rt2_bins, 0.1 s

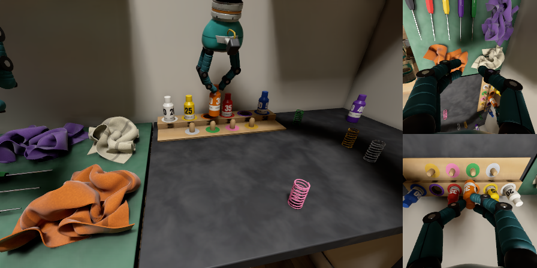R 629 -173 126, 28 0 -96, 1 100 0, 8, tips 0 -15 145, 12 8 146, -12 13 146. L 445 160 183, 34 -2 -94, 94 -6 34, 30, tips 0 24 145, 12 -24 146, -12 -23 146. Base. Head -14 29. Camera 191 -22 233, 85 -22 -48, -25 -97 0

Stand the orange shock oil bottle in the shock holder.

0 134 130 126 128 128 128 255 128 128 128 128 128 128 128 128 128 128 128 128 128 128 128 195 128 128 128 128 128 128 128 128 128 128 128 128 128 128
